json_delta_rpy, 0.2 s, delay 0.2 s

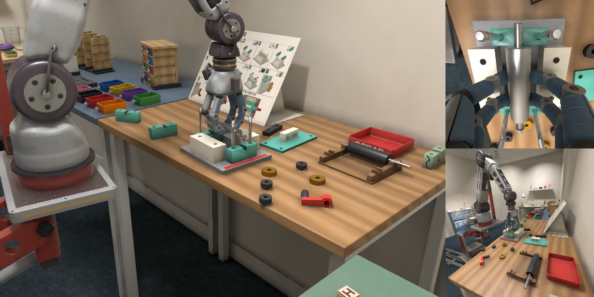R 719 -16 905, 0 0 -100, 99 13 0, 24, tips 19 -21 146, 18 19 146, -18 19 146, -18 -21 146. Base. Camera 182 -938 1279, 46 80 -38, 87 -50 0

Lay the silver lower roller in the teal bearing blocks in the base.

{"arm": {"position": {"x": 0.5, "y": -0.1, "z": -4.8}, "grip": 0.07}}
